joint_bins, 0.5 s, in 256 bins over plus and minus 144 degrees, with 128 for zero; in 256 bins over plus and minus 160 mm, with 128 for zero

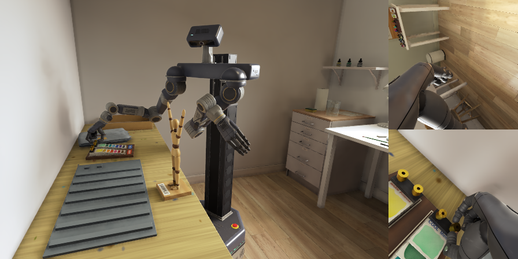R joints 84 47 -69 84 38 -65 9, 482 -507 50, -1 0 -100, 93 -37 -1, 7, tips 17 31 106, 19 64 108, 7 43 69, -9 40 61, -22 40 55. L joints -69 45 81 135 -95 -94 -35, 199 342 186, -70 29 -65, -58 -76 29, 96, tips 15 12 123, 21 -106 124, 4 -106 125, -13 -107 122, -28 -104 102. Torso joints 515. Base. Camera 1057 882 533, -70 -66 -27, -69 72 1

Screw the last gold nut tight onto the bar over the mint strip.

124 135 132 111 159 123 79 0 129 135 125 129 120 124 127 128 129 128 128 130 128 128 131 128 128 128 128 128 128 128 255 128 128 128 128 128 128 128 128 128 128 128 128 128 128 128 128 128 128 128
